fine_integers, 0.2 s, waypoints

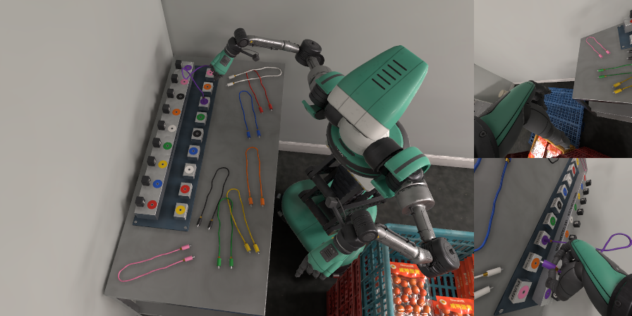R 323 -644 145, 11 -57 -81, 84 50 -23, 1, tips 18 35 106, 18 58 108, 6 45 63, -10 43 56, -22 42 51. L 519 310 317, 0 0 -100, -100 0 0, 72, tips 15 12 123, 16 -105 124, 6 -43 74, -10 -40 66, -22 -39 60. Base. Camera 846 467 1412, -25 -45 -86, -86 51 -2
32332,-64367,14491,12381,23690,-6685,137,1776,3512,10618,1821,5831,10834,641,4467,6272,-972,4259,5587,-2185,4151,5090,51858,30982,31680,22215,-22207,9,7176,1516,1230,12299,1560,-10548,12382,607,-4344,7408,-1025,-4021,6636,-2157,-3903,5986,0,0,0

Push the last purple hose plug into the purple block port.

33725,-69271,14736,12994,21803,-7279,0,2170,6098,8721,2536,3218,8588,642,4475,6274,-985,4244,5598,-2134,4113,5118,51870,30990,31637,22215,-22200,-5,7167,1509,1203,12308,1575,-10566,12421,606,-4343,7397,-1039,-4026,6699,-2127,-3914,5981,3,6,1
